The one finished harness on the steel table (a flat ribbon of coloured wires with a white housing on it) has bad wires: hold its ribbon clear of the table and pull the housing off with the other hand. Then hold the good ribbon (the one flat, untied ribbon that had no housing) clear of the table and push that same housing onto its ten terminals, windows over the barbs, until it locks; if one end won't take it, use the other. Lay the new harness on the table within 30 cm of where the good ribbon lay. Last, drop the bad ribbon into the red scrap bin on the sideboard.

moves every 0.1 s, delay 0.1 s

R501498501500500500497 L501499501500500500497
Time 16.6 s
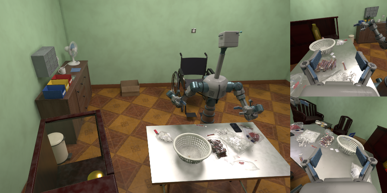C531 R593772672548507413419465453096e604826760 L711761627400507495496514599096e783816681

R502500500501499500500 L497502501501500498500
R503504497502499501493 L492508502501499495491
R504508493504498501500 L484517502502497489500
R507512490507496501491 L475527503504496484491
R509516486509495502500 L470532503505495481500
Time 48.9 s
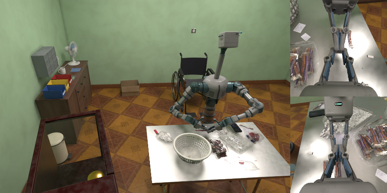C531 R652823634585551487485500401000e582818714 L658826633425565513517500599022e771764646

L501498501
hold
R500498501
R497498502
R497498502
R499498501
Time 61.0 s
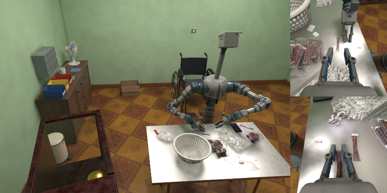C531 R649835648581557490488500401017e578816728 L675807630425565512516500599033e789754651

R503457498 L532483503500493502500
R505452492500504500500 L537479503500491502500
R507450486500507500500 L540478503500490502500
R509451482500510500500e501495469 L541478503500489502500
R511453479500512499500 L541478503500489502500
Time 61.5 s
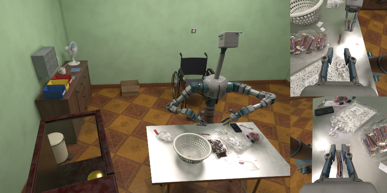C531 R651813644580558486483500401017e573811718 L692798631421562500501501600033e807748663

R512454477499513499500 L541478503500490502500e531492536
R512454477499512500500 L540478502500490502500
R511456479500511500500 L537479502500491502500
R510461481500511499500 L532482502500492502500
R507470485500508499500 L523487502500494502500
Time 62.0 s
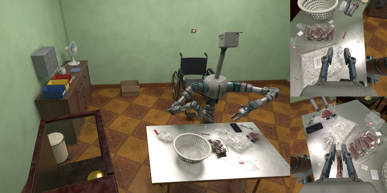C531 R656788632575558469461500408017e576805697 L714786631420558484481501598033e824744683

R504481491500505500500 L515491502500496501500
R501490496 L507495501
R500496500
hold
L499498501
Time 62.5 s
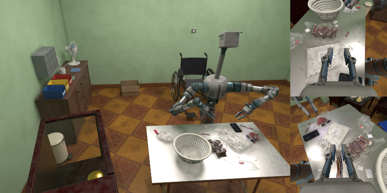C531 R659779627572558462453500412017e578802688 L722783631421557479474500597033e829745691

hold
hold
R499500501 L499499501
R498500502
hold
L499498502
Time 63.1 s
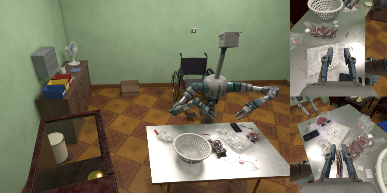C531 R658779627572558462454500411017e577802689 L722783631421557479474500597033e829745691

hold
hold
B499498499
B497493496
B495486492
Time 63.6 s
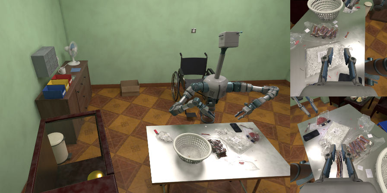C531 R658779627572558462454500411017e577802689 L722782631421557479474500597033e828745691

B492478488
B488470484
B485462480
R495499502499500499500 B483457476
B481452473
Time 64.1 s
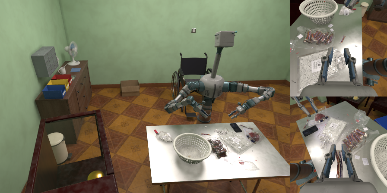C531 R640779634570558459449500414017e561802702 L703783635419557483480500598033e812745688

B479448470
B477444468
B475440466
B474437465
B474437464
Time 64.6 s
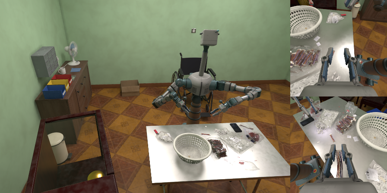C531 R598779654565557450439500420017e528802730 L662783648418557493491500600033e776745688

B473436463
B473435463
B474436464
B474438465
L500499501 B475441467
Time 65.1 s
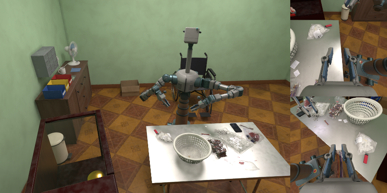C531 R552779684558557442429500430017e494802768 L614782669418557504505500600033e734745693

B478445469
B479449471
B481454474
B484460477
B487467481
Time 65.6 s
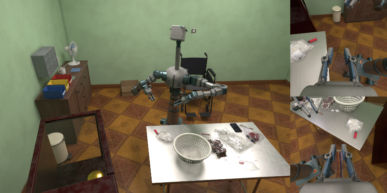C531 R520779712551557436422500438017e470802804 L579783690419557513516500599033e699745702

B490474485
B492480489
B495487493
hold
B501498498
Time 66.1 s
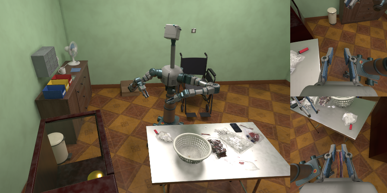C531 R503779729547557433418500443017e460802820 L561782704420557517522500598033e685745707

B504495496
B506490494
B508485492
B511481489
B513478486
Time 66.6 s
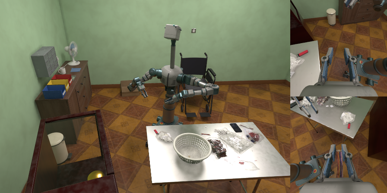C531 R499779729545558432417500444017e456802823 L557783703420556519524500597033e678745705

B515475484
B517471482
B519468479
B521465477
B523461475
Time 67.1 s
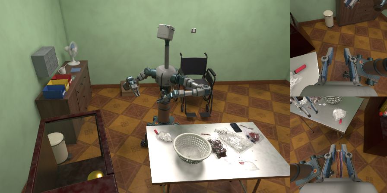C531 R475779735541557429414500450017e440802832 L531783705421557524530500595033e653745698

B524458473
B526454470
B528451469
B529449468
B530447466
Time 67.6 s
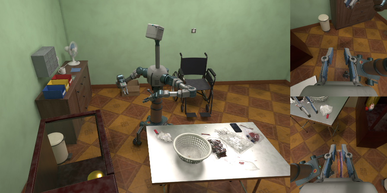C531 R440779747533557425409500459017e415802847 L493783711424557533540500592033e612745691

B531445465
B533443463
B534440462
B534439461
B535437460
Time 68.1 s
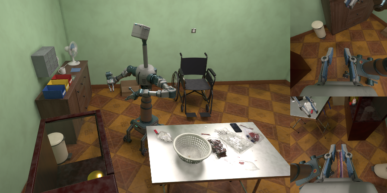C531 R402779765524557422404500471017e386802869 L449783722429557542551500586033e560745688

B536436459
B536436460
B536436459
B536435459
B536435459
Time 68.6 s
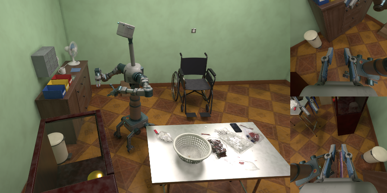C531 R352779797510557419401500487017e357802900 L392783748437557553565500576033e502745694

B536435459
B536436459
B535437460
B535437460
B534439461
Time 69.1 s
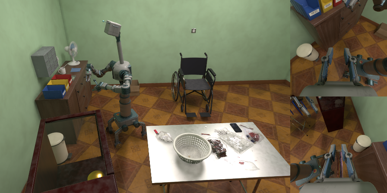C531 R312779834497557418400500503017e333802935 L344783779446557562576500565033e444745709

B534441462
B533442463
B531445465
B530447466
B529449467
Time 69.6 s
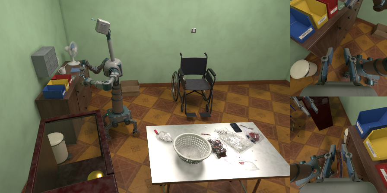C531 R281779873486557419402500517017e316802969 L304783814456557569584500554033e394745730

B527452469
B526455471
B524458474
B523461475
B521464477
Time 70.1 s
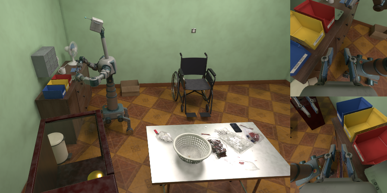C531 R260779908476557421404500529017e307802999 L277783847464557574590500543033e356745753

B519468479
B516472482
B514475484
B512479486
B510483489
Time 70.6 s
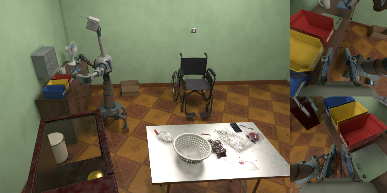C531 R249779932470557423407500536017e302802999 L261783870470557576593500536033e332745770

B508487492
B506491494
B503495496
hold
hold
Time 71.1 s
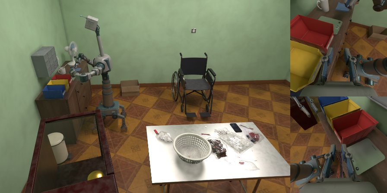C531 R245779941468557424408500539017e301802999 L255783879472557577594500534033e323745777

hold
hold
hold
hold
hold
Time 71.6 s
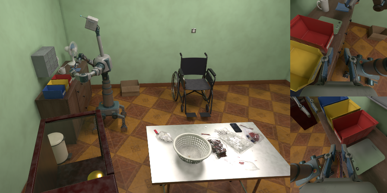C531 R245779941468557424408500539017e301802999 L255783878472557577594500534033e323745777

hold
R496499495500501500500
R490499487500502500500
R483499478500503500500
R477500472500504500500
R473500466500505501500
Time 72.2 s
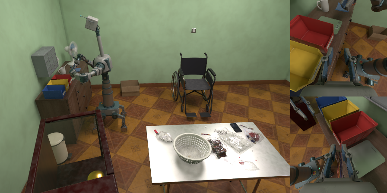C531 R241780936467558425409500541017e296802999 L255783879472557577594500534033e323745777

R471500464500505501500
R470500463500505501500
R470500463499506501500
R470500464499506501500
R471501464500506501500
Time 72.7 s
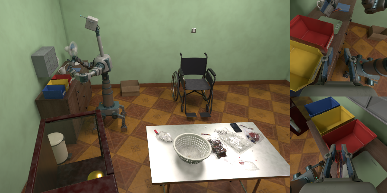C531 R224781916460558429413500549017e282801999 L255783878472557577594500534033e323745777

R471501465500506501500
R474503468499505501500e489497465
R481510477499504500500
R488517485
R494517494
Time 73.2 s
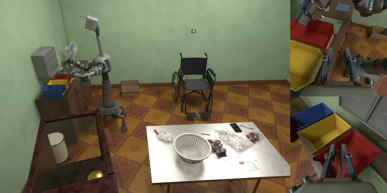C531 R209784899454558433417500556017e274799986 L255783878472557577594500534033e323745777

R499514500
R501508502
hold
hold
hold
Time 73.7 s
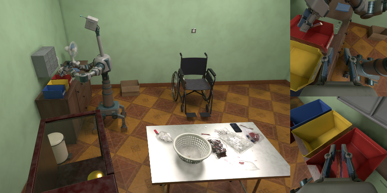C531 R207791897453557433418500557017e276802985 L255783878472557577594500534033e323745777

hold
hold
R501498502
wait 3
R501498501500500500538
hold
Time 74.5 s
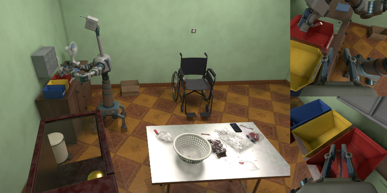C531 R207791897453557433418500557017e276802986 L255783878472557577594500534033e323745777

hold
hold
hold
hold
R501494501
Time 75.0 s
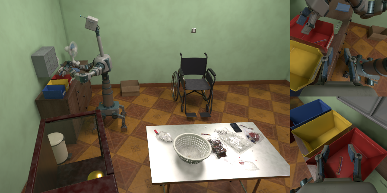C531 R207791897453558433418500557055e276802986 L255783878472557577594500534033e323745777

R501485501
R505474502
R513464503
R524465504
R535473505
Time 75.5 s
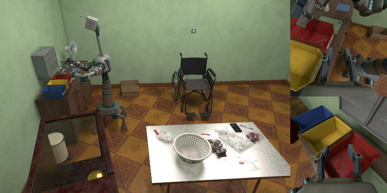C531 R210779898453557433418500557055e273798985 L255783878472557577594500534033e323745777

R536482505e501502502
R527489504500500500500
R516494502
hold
R502498501
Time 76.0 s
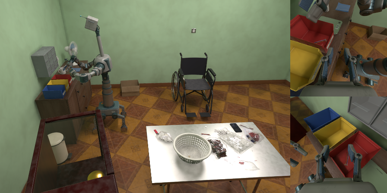C531 R224772899453557433418500557055e273797987 L255783878472557577594500534033e323745777

hold
hold
hold
hold
hold
